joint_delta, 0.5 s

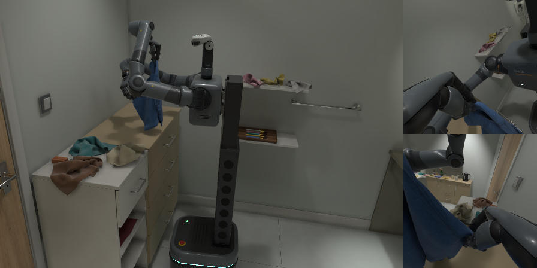R joints 58 52 -29 100 117 -91 -7, 498 -79 1185, -45 12 -88, 23 97 1, 0, tips 17 38 125, 24 53 125, 6 53 127, -13 48 121. L joints 92 33 -22 98 126 -97 -15, 357 -72 1420, -6 -12 -99, 48 87 -14, 0, tips 15 -40 124, 24 -50 125, 6 -52 125, -13 -48 121. Torso joints 723. Base. Camera -65 1776 1735, 7 -92 -38, -99 -9 5

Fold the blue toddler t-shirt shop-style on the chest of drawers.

R563455484436435511446500t503527490i499486494m500489495r500500500 L477537513518495497516500t508461478i498523488m500511494r500500500 B500500500
